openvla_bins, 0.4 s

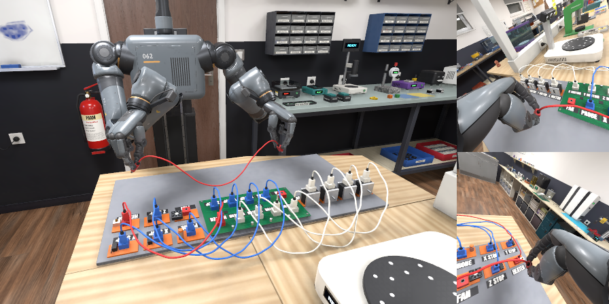R -241 27 666, 13 96 24, -59 27 -76, 0, tips 12 37 122, 24 58 125, 6 45 63, -14 43 56. L 164 -26 817, -4 98 17, -91 -11 39, 0, tips 14 -35 124, 24 -58 125, 6 -45 63, -14 -43 56. Base. Camera 444, -1 -91 -41

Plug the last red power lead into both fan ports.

141 135 95 116 176 103 0 129 132 126 128 125 126 128 128 128 128 128 128 125 142 105 93 84 142 0 128 128 128 128 128 128 128 128 128 128 128 128 128 128 128
